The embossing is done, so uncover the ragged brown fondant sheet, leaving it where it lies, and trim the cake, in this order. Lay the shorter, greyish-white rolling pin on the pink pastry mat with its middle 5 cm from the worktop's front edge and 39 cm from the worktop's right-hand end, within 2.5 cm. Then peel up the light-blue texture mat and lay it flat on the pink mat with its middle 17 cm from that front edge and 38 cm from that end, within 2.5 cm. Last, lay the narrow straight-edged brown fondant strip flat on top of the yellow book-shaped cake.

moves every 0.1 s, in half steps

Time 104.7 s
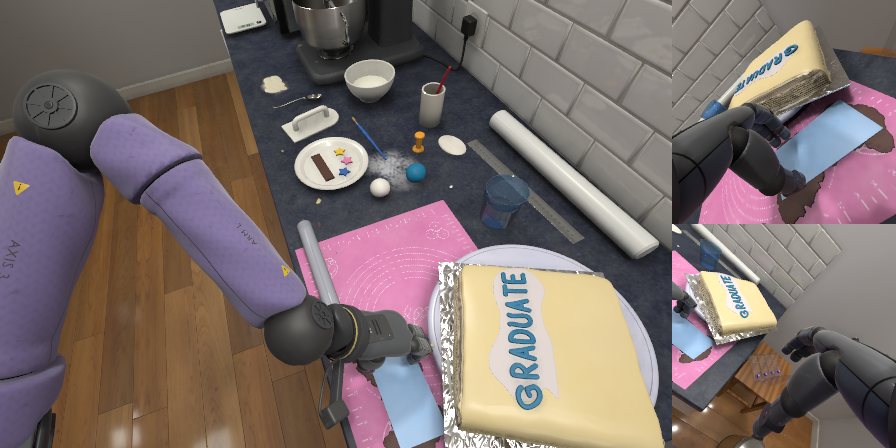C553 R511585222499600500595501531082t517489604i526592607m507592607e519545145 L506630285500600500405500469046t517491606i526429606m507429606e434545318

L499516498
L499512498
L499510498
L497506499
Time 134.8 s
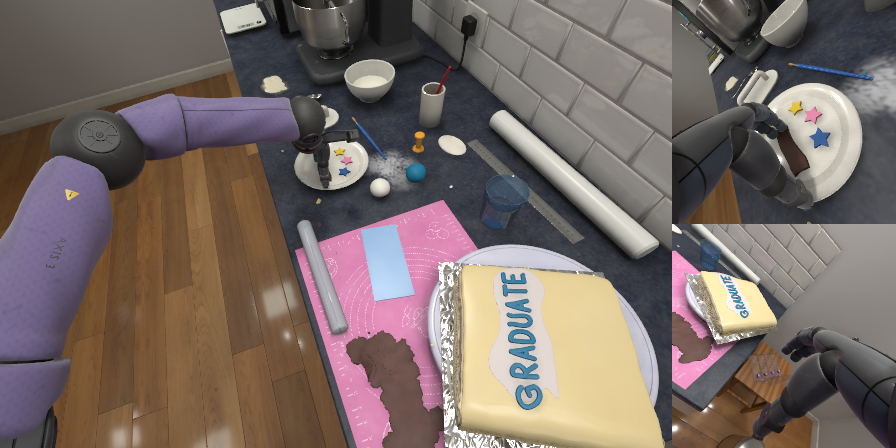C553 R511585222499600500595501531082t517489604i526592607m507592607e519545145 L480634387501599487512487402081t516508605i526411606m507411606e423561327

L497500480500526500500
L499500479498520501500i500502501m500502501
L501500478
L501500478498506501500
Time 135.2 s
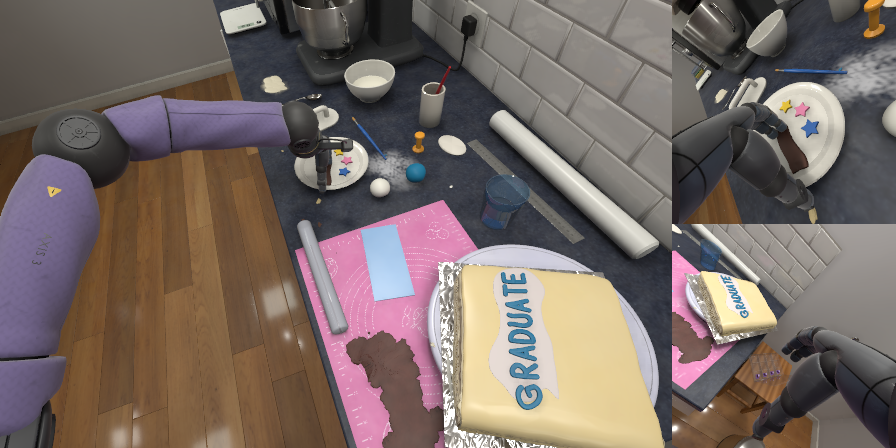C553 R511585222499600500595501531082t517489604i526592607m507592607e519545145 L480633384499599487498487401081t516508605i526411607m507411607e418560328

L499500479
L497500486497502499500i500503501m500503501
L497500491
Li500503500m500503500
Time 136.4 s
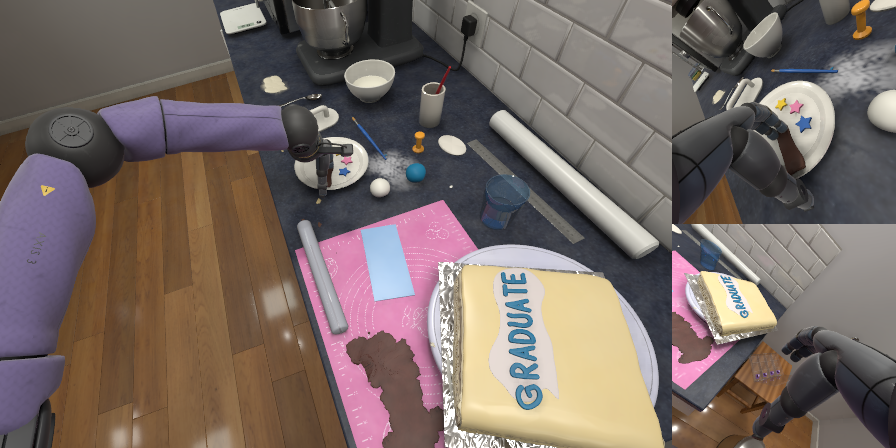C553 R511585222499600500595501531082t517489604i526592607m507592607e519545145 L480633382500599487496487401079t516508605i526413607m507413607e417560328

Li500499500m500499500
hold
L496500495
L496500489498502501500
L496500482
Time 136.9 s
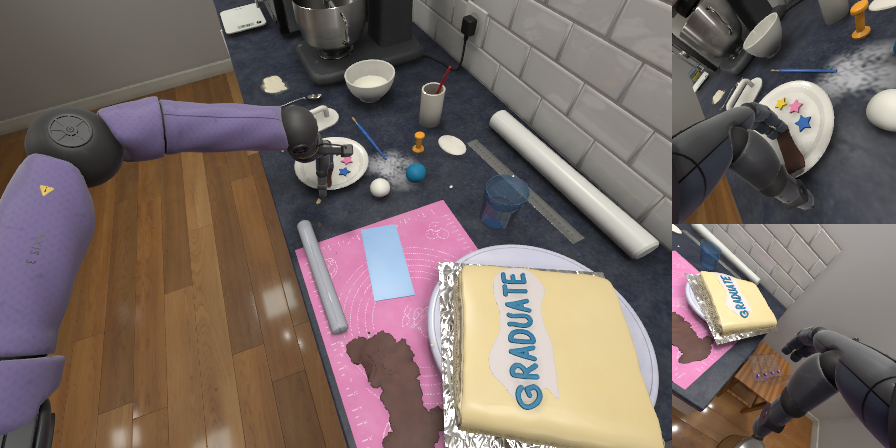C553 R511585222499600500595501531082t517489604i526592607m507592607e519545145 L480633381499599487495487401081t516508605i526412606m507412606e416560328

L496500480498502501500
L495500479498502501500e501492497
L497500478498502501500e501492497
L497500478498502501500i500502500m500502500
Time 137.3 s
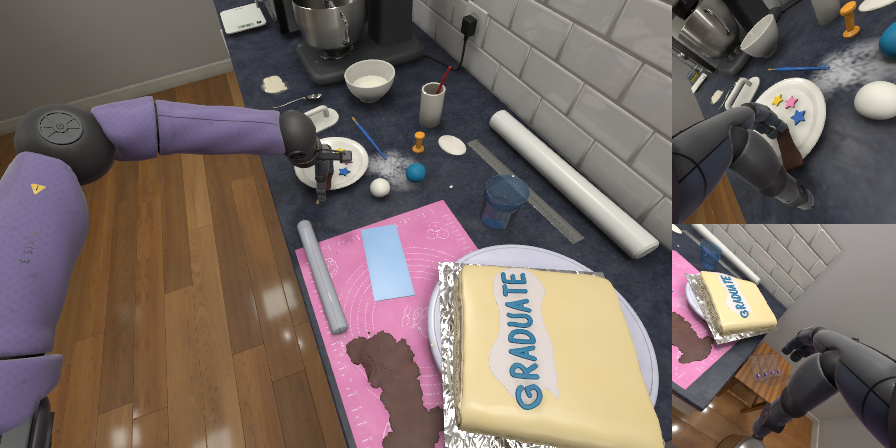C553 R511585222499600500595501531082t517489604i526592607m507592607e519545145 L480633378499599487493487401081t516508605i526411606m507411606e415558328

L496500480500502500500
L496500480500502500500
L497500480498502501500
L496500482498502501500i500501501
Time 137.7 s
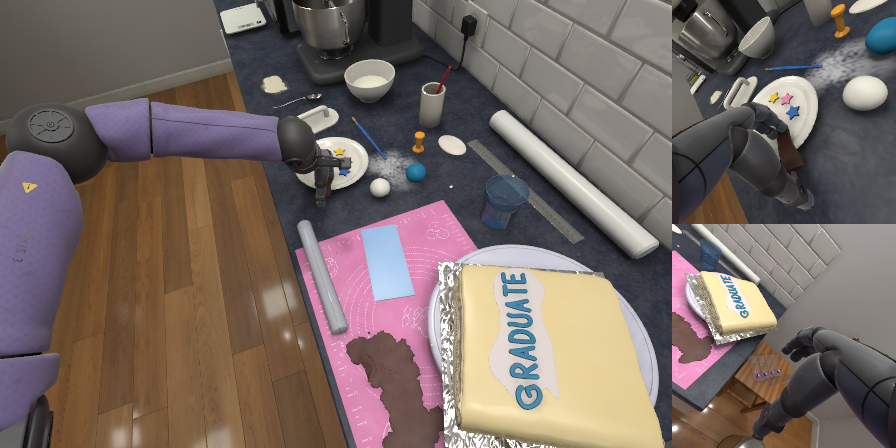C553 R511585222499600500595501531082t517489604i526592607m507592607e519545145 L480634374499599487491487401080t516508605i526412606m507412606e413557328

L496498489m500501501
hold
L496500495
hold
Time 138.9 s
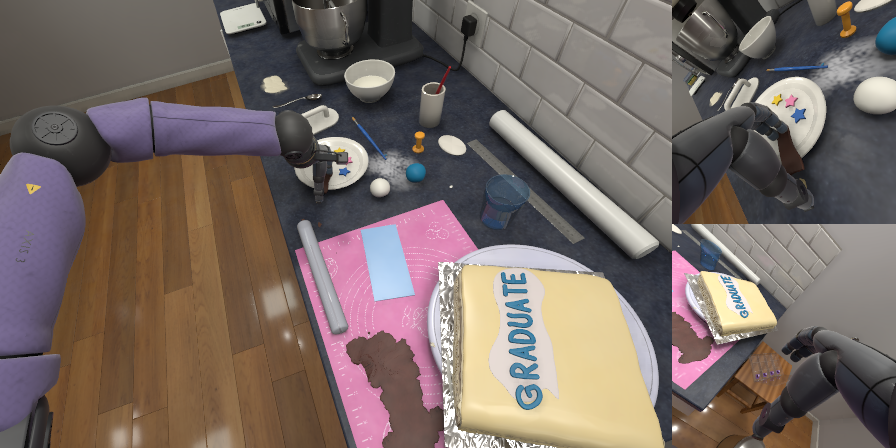C553 R511585222499600500595501531082t517489604i526592607m507592607e519545145 L479633378499599487490487401078t516508605i526414607m507414607e414559328

L492500515i500497500m500497500
hold
hold
hold
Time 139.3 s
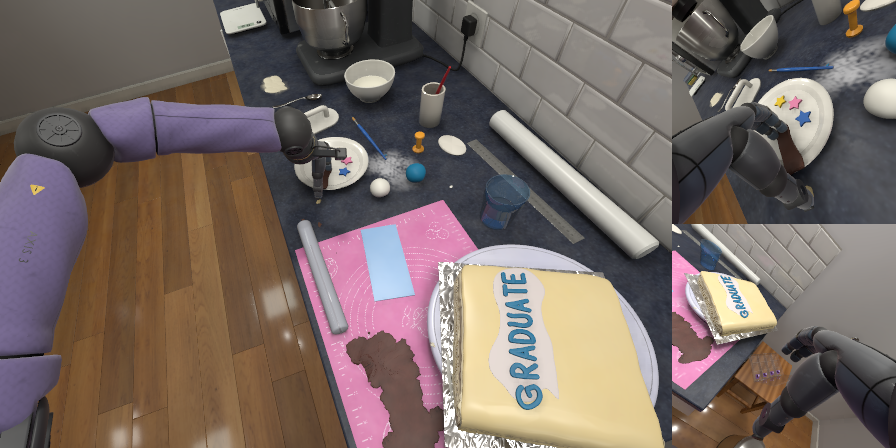C553 R511585222499600500595501531082t517489604i526592607m507592607e519545145 L479633380499599487490487401080t516508605i526413607m507413607e414559328

L497492497t500496501i500502500m500502500
L497486497500504500500t500485501i500511500m500511500
L497486499500518500500
L497488499501530497500t500488500i500511500m500511500
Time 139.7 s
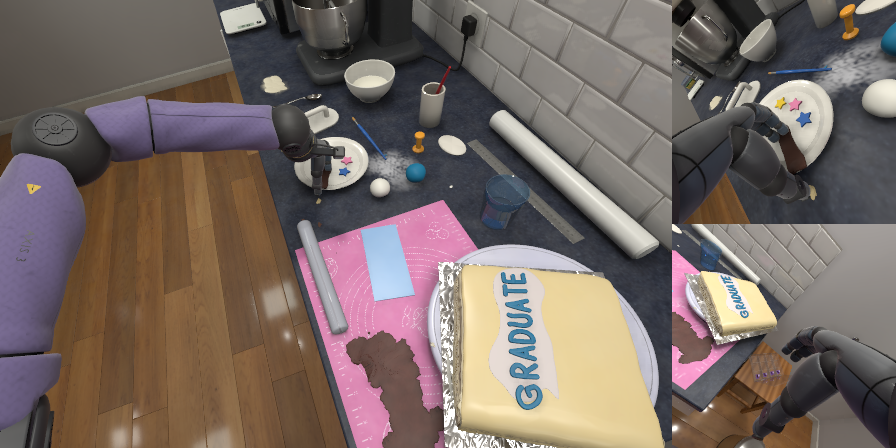C553 R511585222499600500595501531082t517489604i526592607m507592607e519545145 L478632381498599487485486402061t517497606i526420607m507420607e412560328

L499488496503536497500t500490500i500511500m500511500
L499488496503538497500t500499500i500501500m500501500
L499488498501538497500t500495499i500503499m500501499
L497490499501538497500t500497500i500505500m500505500
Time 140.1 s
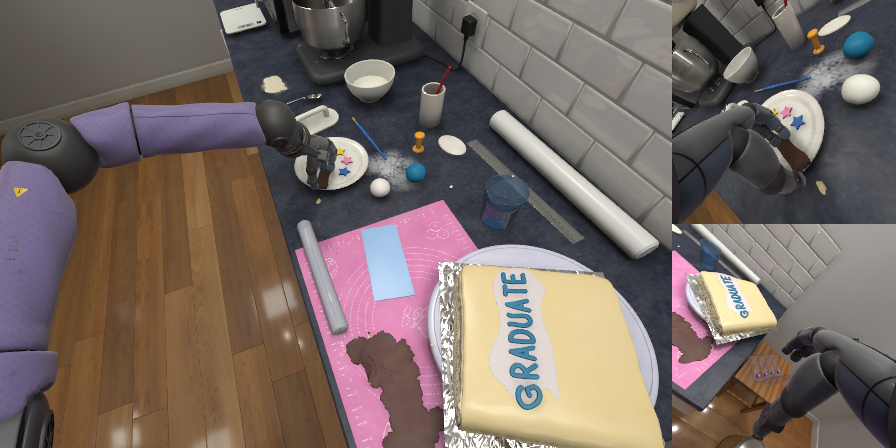C553 R511585222499600500595501531082t517489604i526592607m507592607e519545145 L479630381497599489458489410048t517491606i526426607m507426607e405563329

L497490499503538497500i500505500m500505500
L497490499503536497500t500497500i500505500m500505500
L497490499501536497500i500501500m500501500
L497490499501538497500t500496499i500503499m500501499
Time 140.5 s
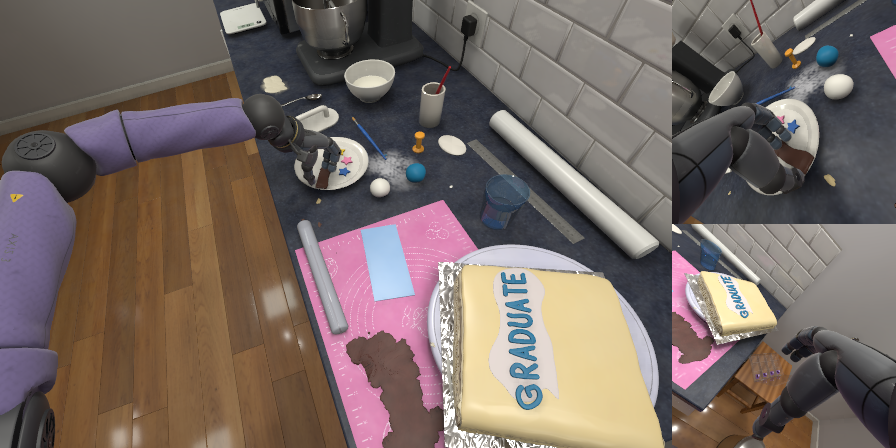C553 R511585222499600500595501531082t517489604i526592607m507592607e519545145 L479629381496600492435491425039t517486606i526432607m507432607e401568330

L497490499503538497500t500499500m500501500
L497490499503538497500t500497500i500504500m500503500
L497488499503538497500t500502500i500501500m500501500
L496490499501538497500
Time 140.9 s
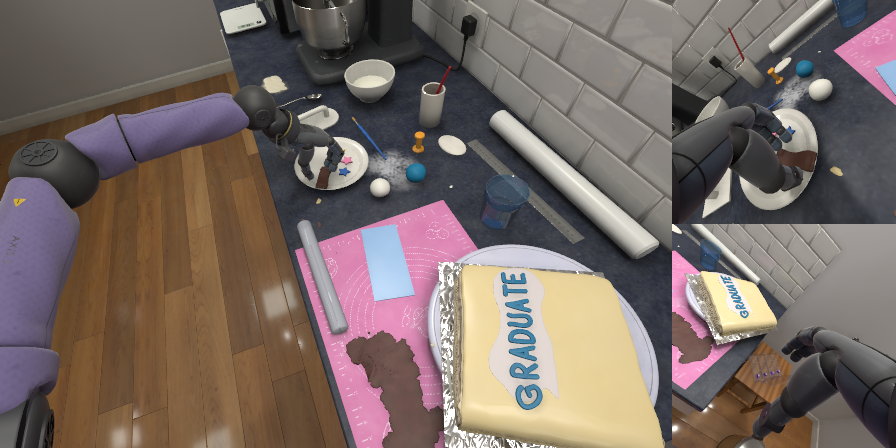C553 R511585222499600500595501531082t517489604i526592607m507592607e519545145 L479627382497600495416494446034t517484605i526435606m507435606e400571330

L496490499501538497500t500502500i500499500m500499500
L497490499503538497500
L497490499503538497500
L496490499504538499500
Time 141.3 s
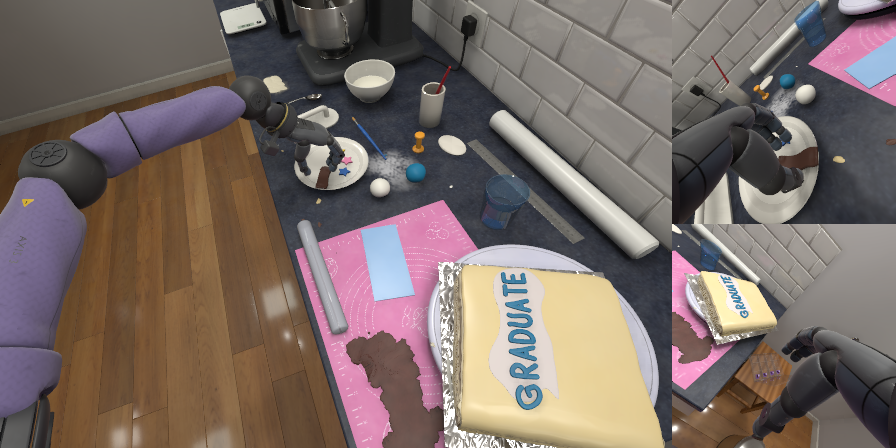C553 R511585222499600500595501531082t517489604i526592607m507592607e519545145 L478626383498600497404497472037t517486605i526434606m507434606e403572330

L496488499504538499500
L497488499503538497500
L498490501503538497500
L498490501503534497500
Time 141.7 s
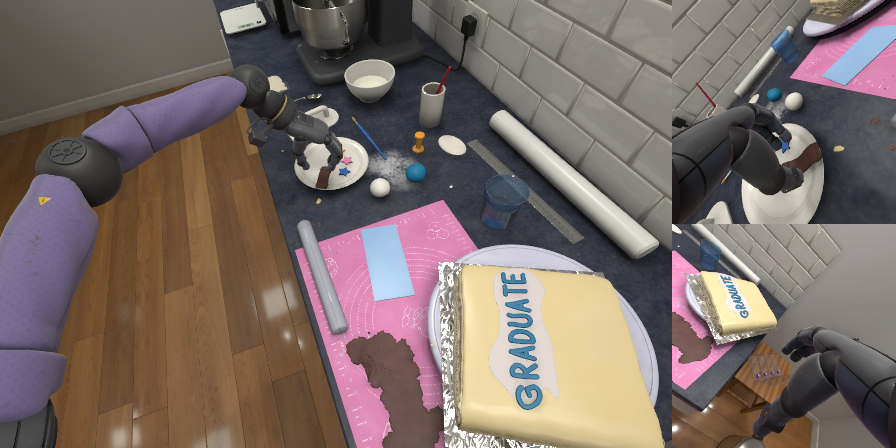C553 R511585222499600500595501531082t517489604i526592607m507592607e519545145 L478625384499600499400499500037t517486605i526434606m507434606e409572331

L497492499501522497500
hold
hold
L498496494
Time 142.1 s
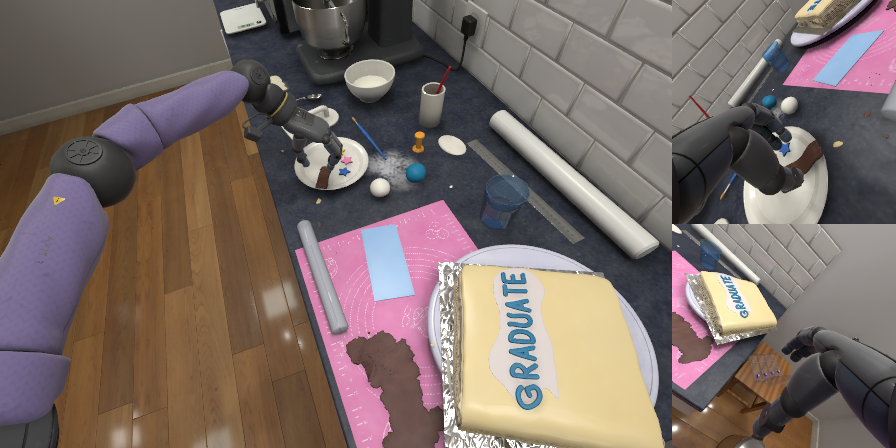C553 R511585222499600500595501531082t517489604i526592607m507592607e519545145 L478624384500600500400500510037t517486605i526434606m507434606e412572331

hold
hold
L499510496t500499500
L498524494501500502500t500495500i500503500m500501500
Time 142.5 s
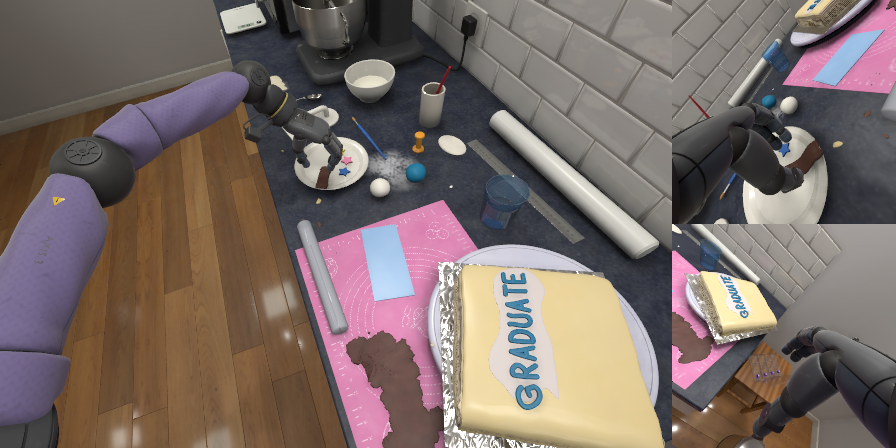C553 R511585222499600500595501531082t517489604i526592607m507592607e519545145 L478625384500600500400500510037t517486605i526434606m507434606e412573331

L498530494t500499500i500500501m500500501
L498530494t500496500i500503500m500501500
L499524496t500501500i500501500m500501500
L499516496
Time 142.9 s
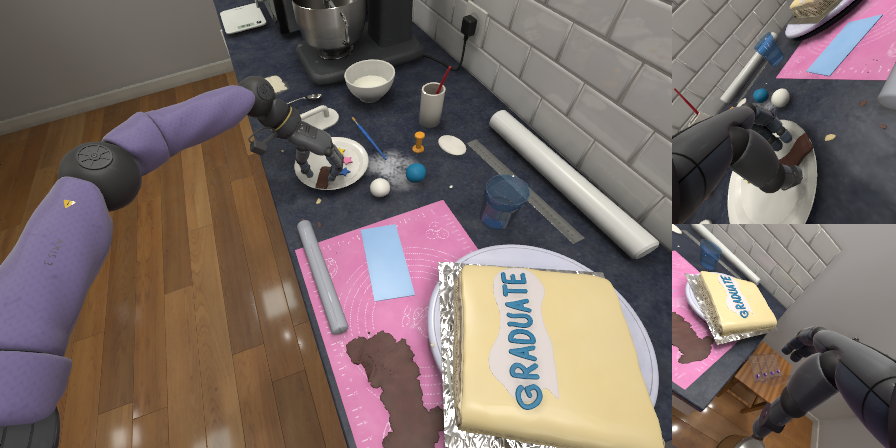C553 R511585222499600500595501531082t517489604i526592607m507592607e519545145 L478632384499600500400499510032t517483605i526435607m507435607e413575331

L499510496t500501500
L499508496
hold
L496502495
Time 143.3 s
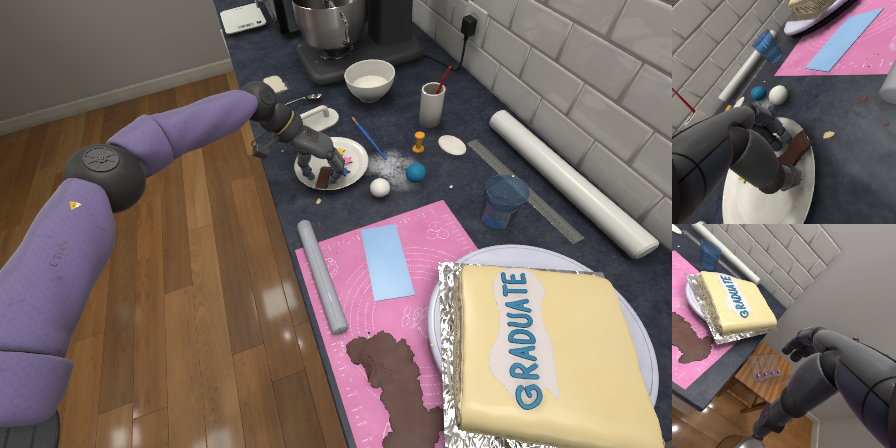C553 R511585222499600500595501531082t517489604i526592607m507592607e519545145 L479635384499600500400499510032t516483605i526436607m507436607e414576331

hold
Lt502501501
hold
Lt502497500i500503500m500502500
L497498497t502496499i500504499
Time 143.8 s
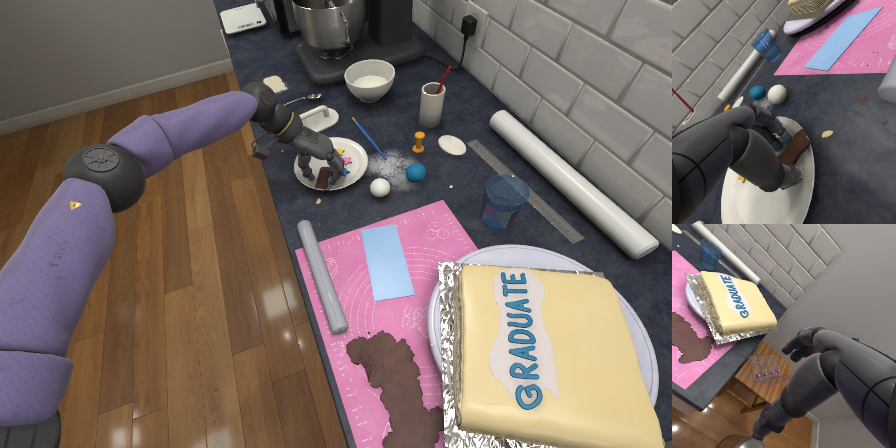C553 R511585222499600500595501531082t517489604i526592607m507592607e519545145 L479635384499600500400499510031t516482606i526436607m507436607e414576331

L497500497t501496499
L499502496m500502500
Lt500498500i500503500
Lm500501500
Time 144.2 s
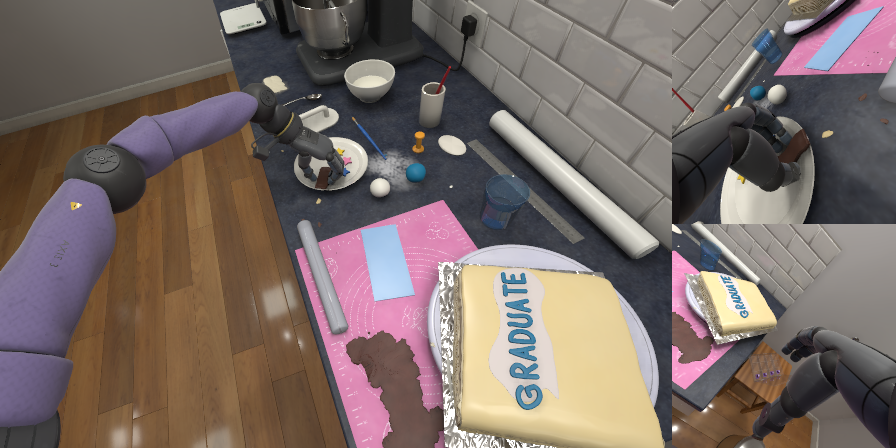C553 R511585222499600500595501531082t517489604i526592607m507592607e519545145 L479635384500600500400500510024t517478605i526439606m507439606e414576331

Lt500502501i500500501m500500501
hold
Lt500498500i500504500m500504500
Li500502500m500501500
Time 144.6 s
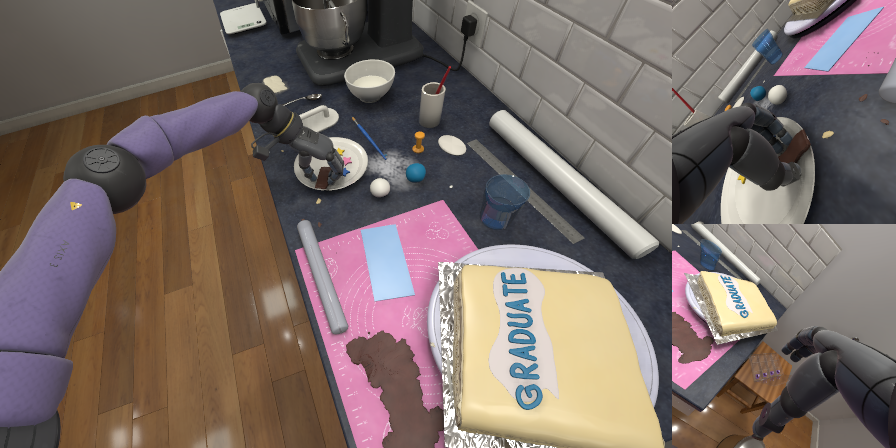C553 R511585222499600500595501531082t517489604i526592607m507592607e519545145 L479635384500600500400500510023t517479606i526440606m507440606e414576331

L494500496t500495499i500503499m500502499
Lt500496499i500502499
Lm500501500
Li500502500
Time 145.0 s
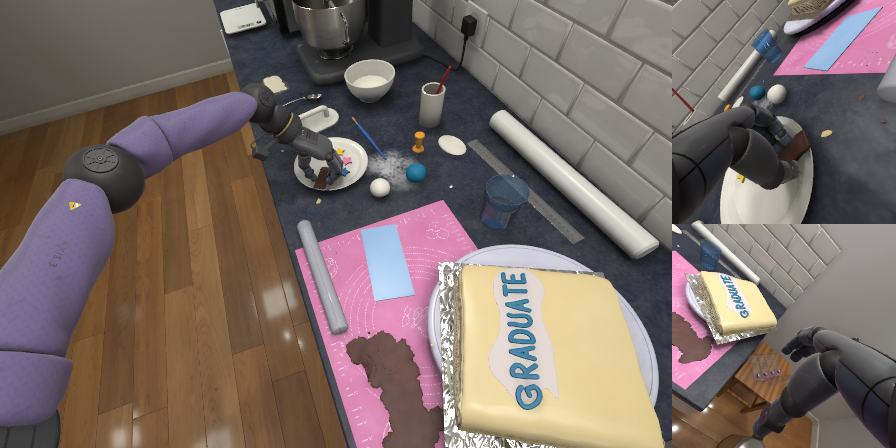C553 R511585222499600500595501531082t517489604i526592607m507592607e519545145 L478635383500600500400500510019t517476605i526441606m507441606e413576331

hold
hold
L499494496
L499490496t500498500
L499488496
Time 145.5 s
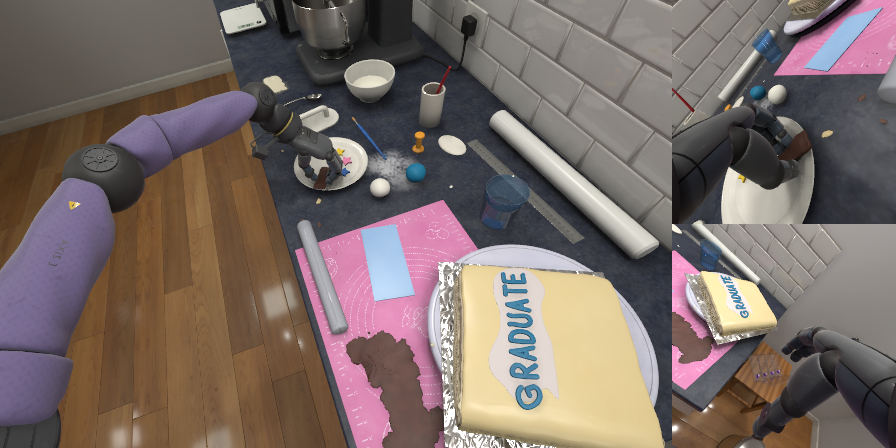C553 R511585222499600500595501531082t517489604i526592607m507592607e519545145 L478635384500600500400500510018t517475605i526442606m507442606e413576331

L499484496i500502500m500501500
L499480496
L499476496t501498500
L499476496i500502500m500501500
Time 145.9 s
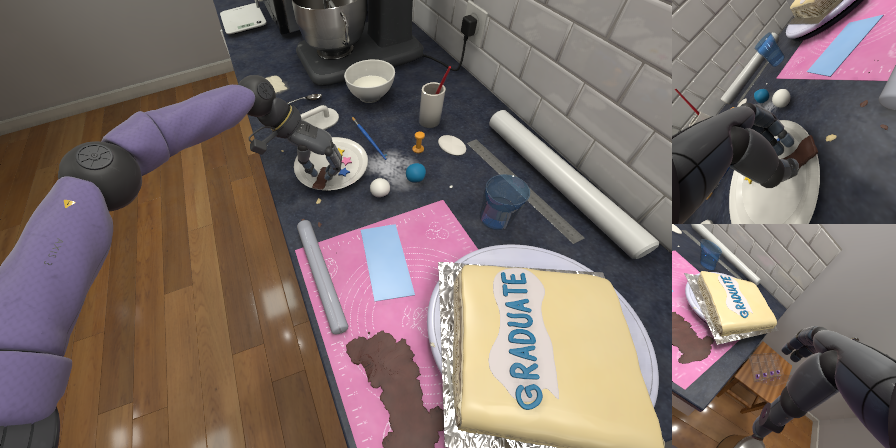C553 R511585222499600500595501531082t517489604i526592607m507592607e519545145 L479631384500600500400500510015t517474605i526443606m507443606e413574331

L499478496t500503500i500500501
L499484496
hold
Lt500501501
hold
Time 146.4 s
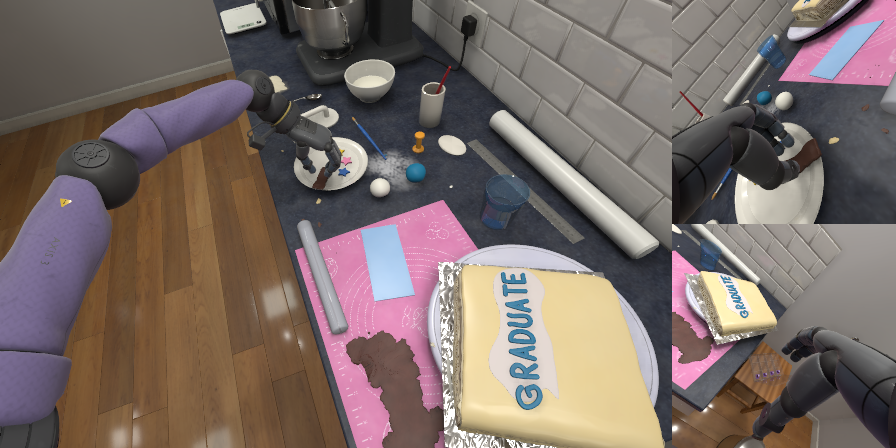C553 R511585222499600500595501531082t517489604i526592607m507592607e519545145 L479629384499600500400499510018t517477605i526443607m507443607e413574331

L499496496501498497500t500506501i500493500m500493500
L504496501506496492500t500512500i500488500m500488500
L511498509513492487500
L517498513516490484500
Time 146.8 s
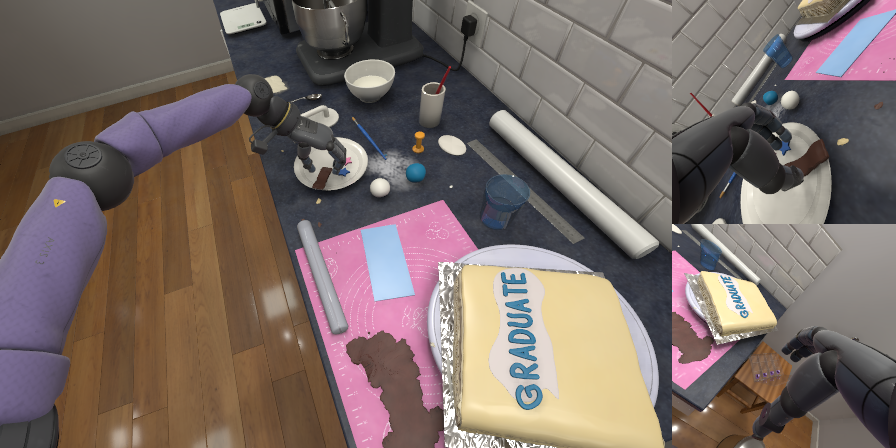C553 R511585222499600500595501531082t517489604i526592607m507592607e519545145 L481629386506600506400506506039t516487606i526432607m507432607e410574331

L520498514517488482500
L520502514518488479500
L517506513518488479500
L511510509513492487500
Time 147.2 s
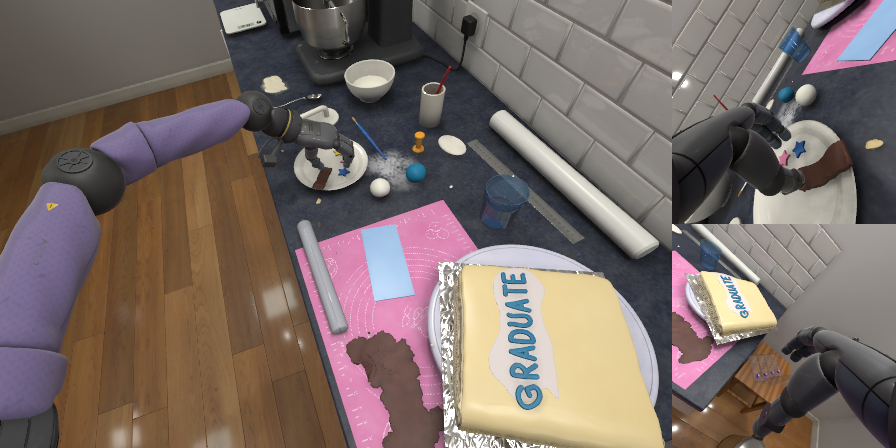C553 R511585222499600500595501531082t517489604i526592607m507592607e519545145 L485631390519596519402520498042t516488606i526431607m507431607e406577331

L505510503
L502508499
L499506496
L499502496
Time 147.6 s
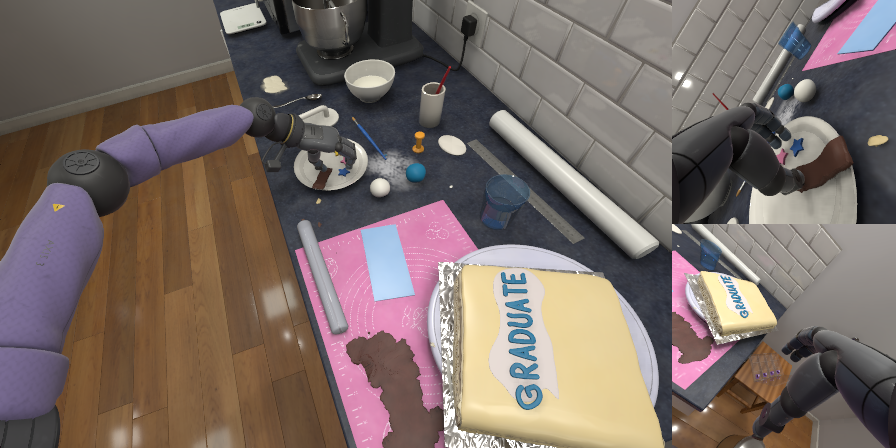C553 R511585222499600500595501531082t517489604i526592607m507592607e519545145 L486633390519596520402520498042t516488605i526431607m507431607e407577331

hold
hold
hold
L496500495
L494500489t501501500
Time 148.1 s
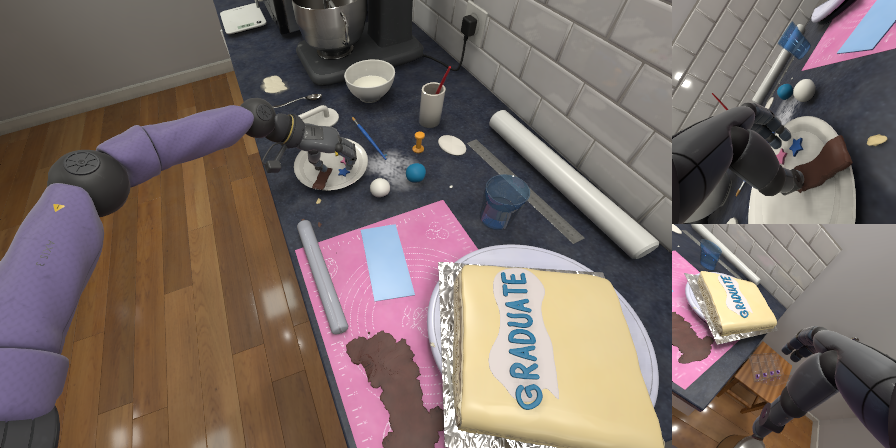C553 R511585222499600500595501531082t517489604i526592607m507592607e519545145 L486633390519596520402520498041t516488605i526431607m507431607e407578331

L494500483
L494500481
L494498481t503501501
L493498479
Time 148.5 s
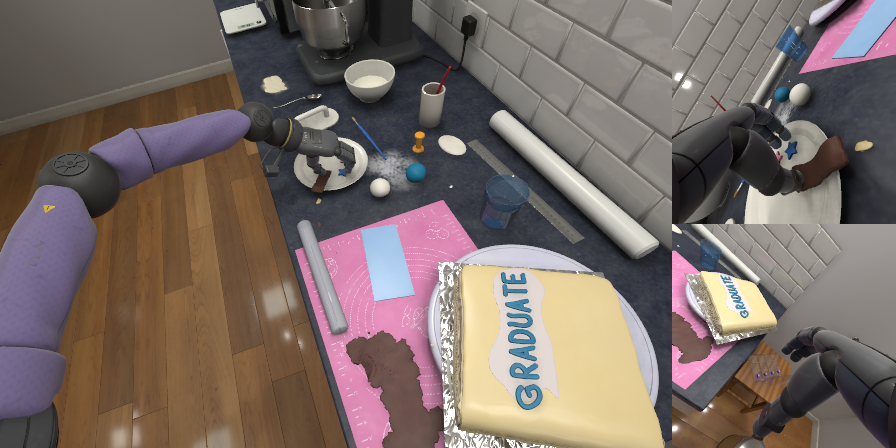C553 R511585222499600500595501531082t517489604i526592607m507592607e519545145 L486633387519596521402520498041t516488606i526431607m507431607e403578331

L495500479
L493500479
L493500479t503502500
L493500479
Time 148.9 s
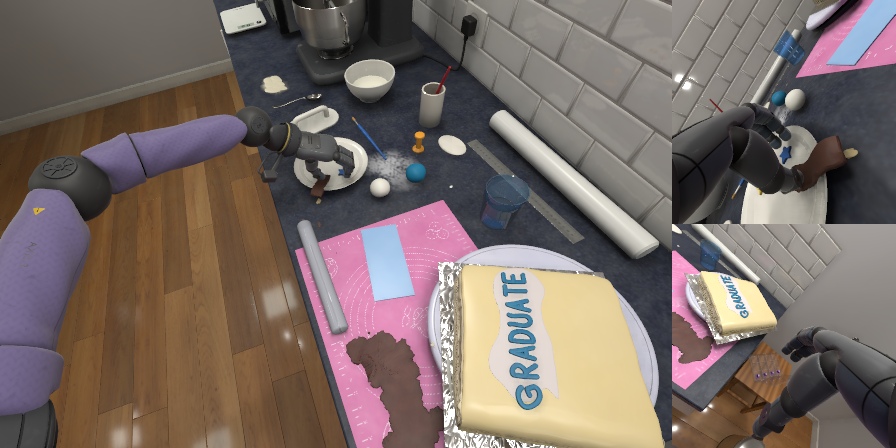C553 R511585222499600500595501531082t517489604i526592607m507592607e519545145 L485633384519596521402520498041t516488606i526431607m507431607e399579331

L496500480t504502500
L495500485t504502500
hold
Lt503502500
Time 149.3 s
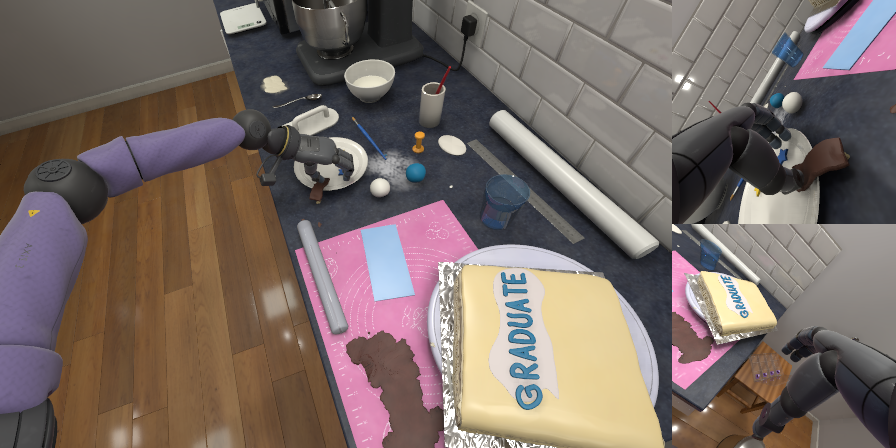C553 R511585222499600500595501531082t517489604i526592607m507592607e519545145 L485633382519596521402520498041t517488606i526431607m507431607e397580330

hold
hold
L496496495t503503500
L496490495
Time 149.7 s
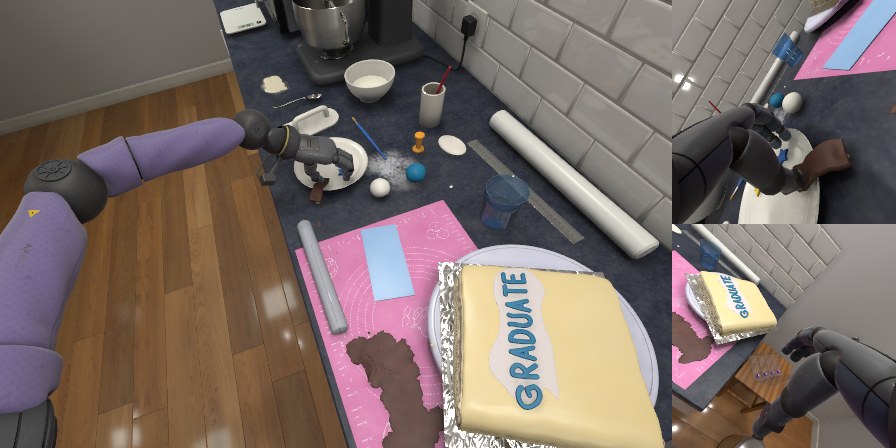C553 R511585222499600500595501531082t517489604i526592607m507592607e519545145 L484633382519596521402520498042t518489606i526431607m507431607e397580330

L498480494499502503500
L497472492499506504500
L489472480499510511500t499500500
L477480468499512515500t498498500
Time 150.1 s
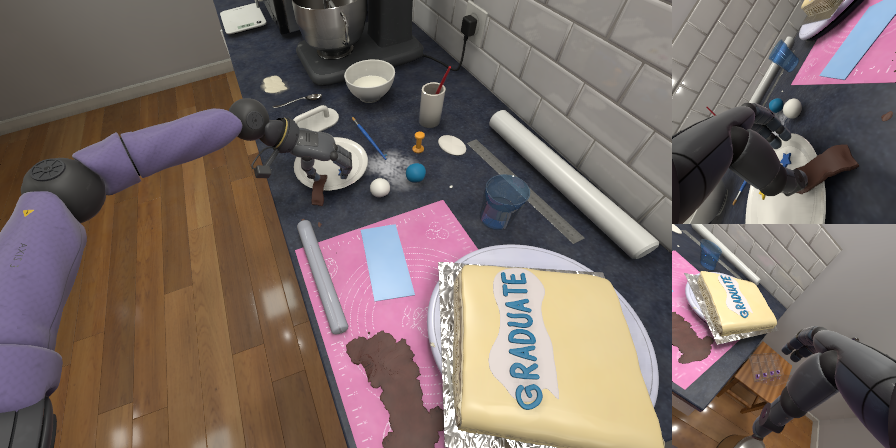C553 R511585222499600500595501531082t517489604i526592607m507592607e519545145 L483629380514597519401514504044t519490606i526431607m507431607e397579330

L470490460498514518500
L471498457498514518500
L475502462499512515500t499499500
L479500469500510513500
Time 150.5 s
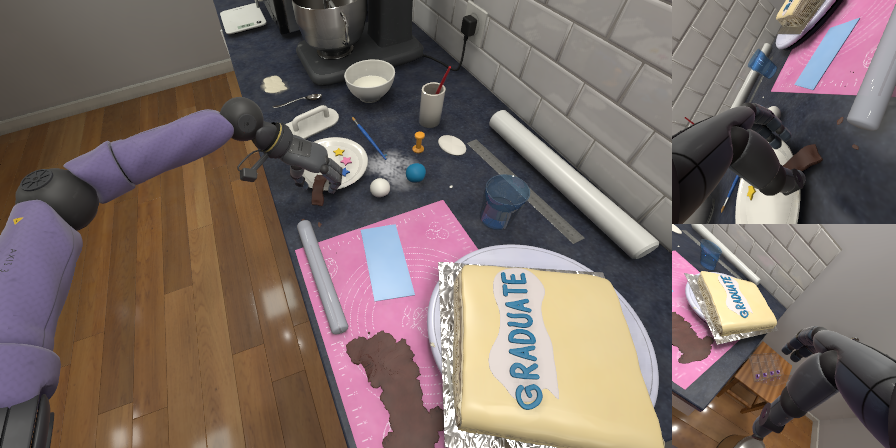C553 R511585222499600500595501531082t517489604i526592607m507592607e519545145 L477629372504598517401502513042t517489606i526431607m507431607e392583329

L487498481
L495496491501502502500
hold
hold
L496508495505500496500
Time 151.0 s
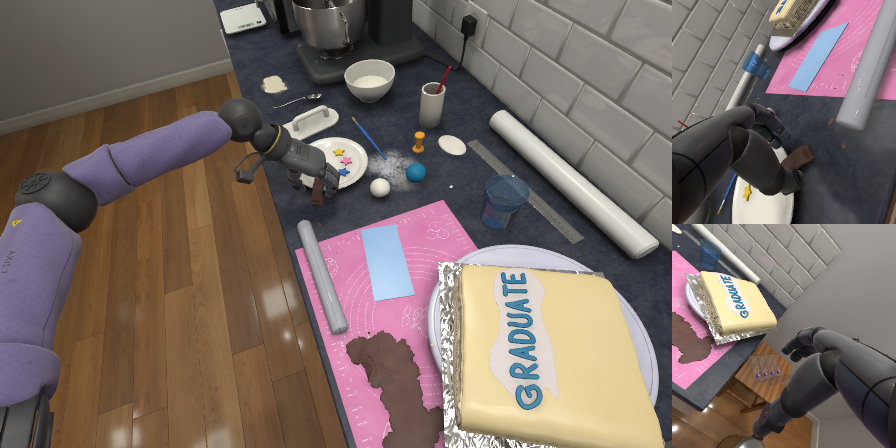C553 R511585222499600500595501531082t517489604i526592607m507592607e519545145 L476629371502598517401500514042t517489606i526431607m507431607e391584329

L495520491512498492500t500496500i500503500m500502500
L495522491512496492500t500497500m500503500
L496516493509498495500t500496500m500502500
L498512494t500501500i500501500
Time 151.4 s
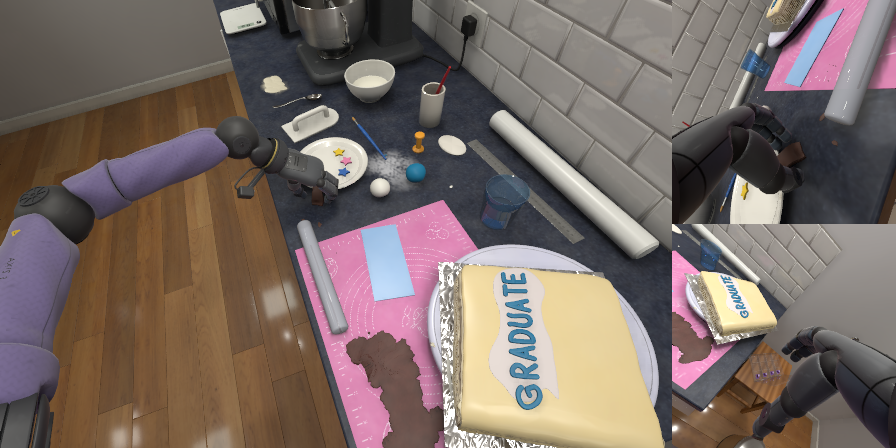C553 R511585222499600500595501531082t517489604i526592607m507592607e519545145 L475634370507597525401504513037t517486606i526433607m507433607e386589327

L499508496t500499500m500501500
L499502496
L497498497
hold
hold
